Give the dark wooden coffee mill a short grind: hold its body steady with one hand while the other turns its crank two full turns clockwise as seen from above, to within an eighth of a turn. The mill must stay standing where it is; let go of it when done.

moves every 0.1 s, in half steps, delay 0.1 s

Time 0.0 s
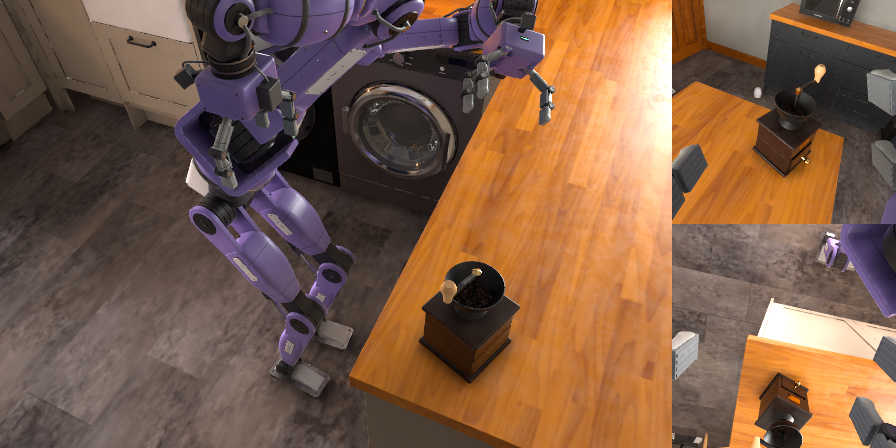C548 R456653425500600500545500590128e512622481 L566672466483534408407463503128e570703589

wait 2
R498502499501500502500
R495504497503500503500
R493504496503500505500e508508481
R490506492504502509500e512514474
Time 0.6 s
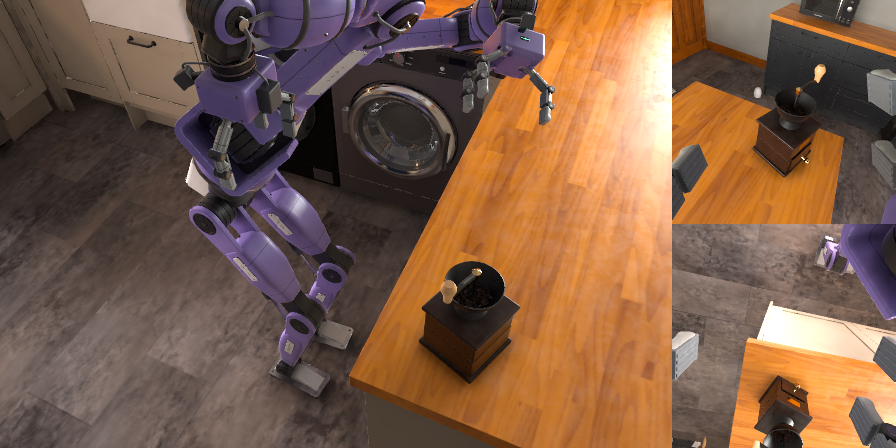C548 R456653425499600501544500590128e512622480 L566672467483534408407463503128e570703589

R485508491507502511500e513516470
R481510492510500514500e515520463
R477510492510502516500e517526456
R477510492511502518500e516530450
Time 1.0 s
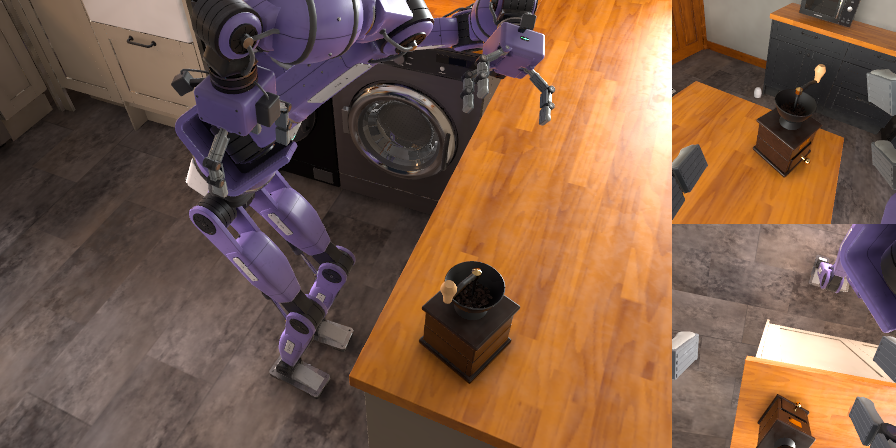C548 R452655423489599507545499589128e515625474 L566672467483534408407463503128e570703589

R473510491513502519500e519536445
R469510492516504521500e517540438
R465508493518504522500e515548430
R461504494521504524500e512552429
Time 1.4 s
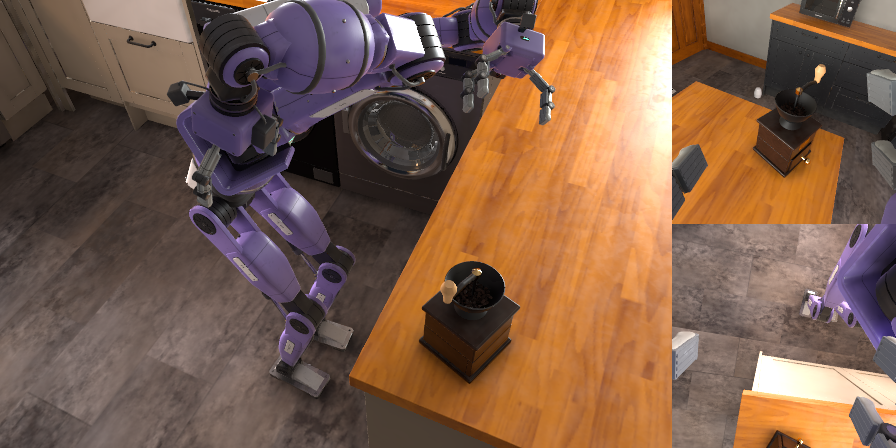C548 R445657421475595518548496588128e519633461 L566672467483534408407463503128e570703589

R460502496521506525500e510558427
R460498498524508527500e507566424
R459492500526508528500e499572418
R459488502528508528500e492578415
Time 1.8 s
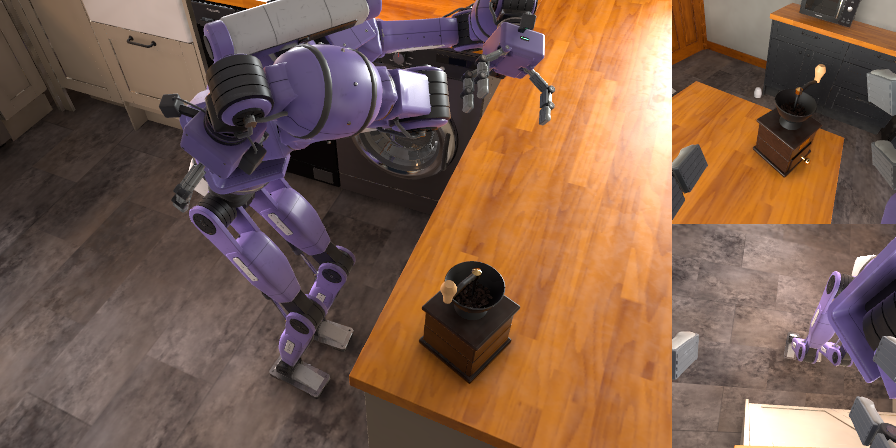C548 R437657420458584535553491584128e521645445 L566672467484534408407463503128e570703589

R460482506530510527500e484580415
R463476510530514527500e473582414
R468470511532516527500e466586416
R472462511534516528500e456588418
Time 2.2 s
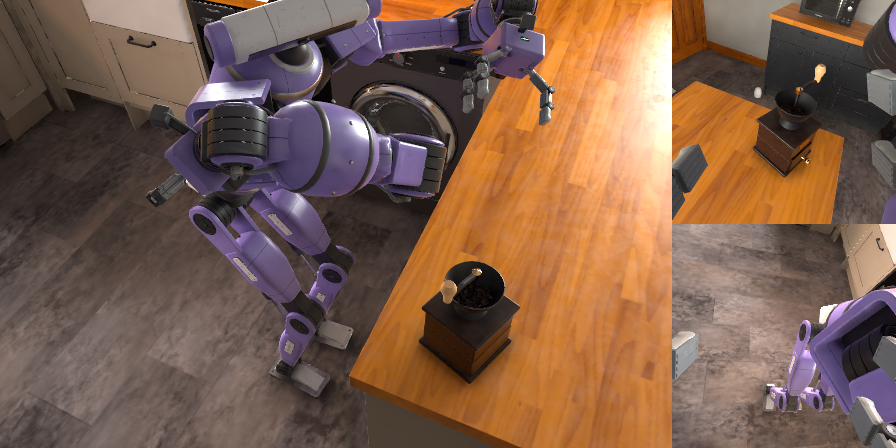C548 R428653422447564556563485576128e518663426 L566672466483534408407463503128e570703589

R479456514534520526500e446588421
R488452516534522526500e435586424
R498446517533526524500e425584429
R508444516533530524500e417580435
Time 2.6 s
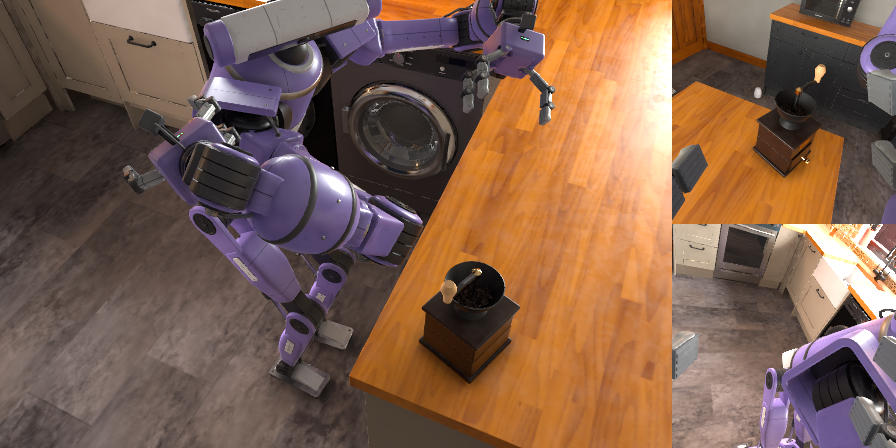C548 R424642425447536577577482561128e506682408 L566672466483534408407463503128e570703589

R518442514531532523500e408572439
R530442511528534522500e399564446
R543444507526536520500e392558452
R555446504523538519500e388546459
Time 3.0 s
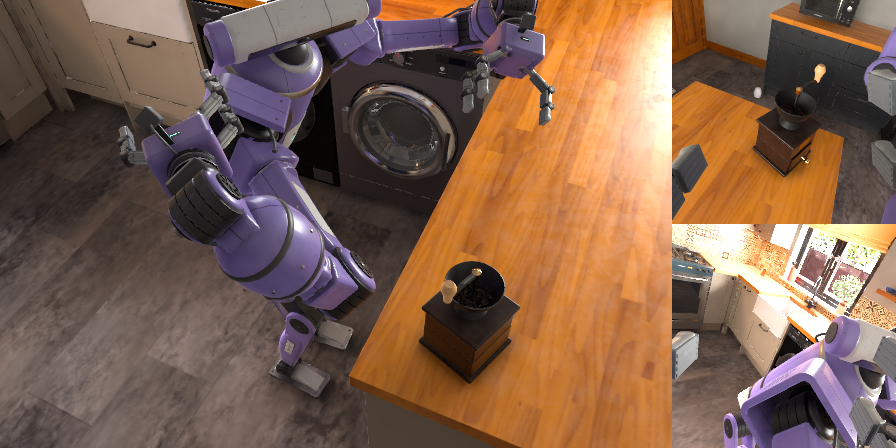C548 R430629428465509593592485536128e486697394 L566672466483534408407463503128e570703589

R565450502522542519500e386536466
R574456497517544518500e385524472
R584466488513542517500e389514479
R596480479510542514500e393506487
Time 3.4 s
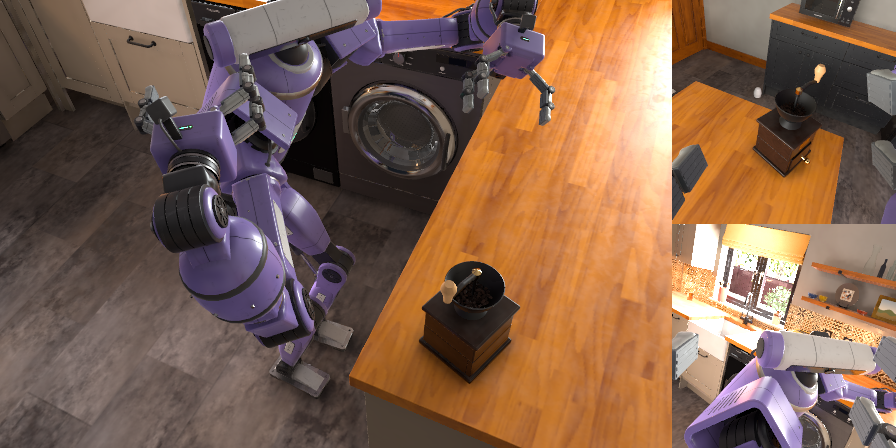C548 R445619428496492600600495504128e462705386 L566672466483534408407463503128e570703589

R603496467504542509500e401502493
R608514455500542506500e410498497
R608530445495540505500e415492499
R602544440491538504500e420488502
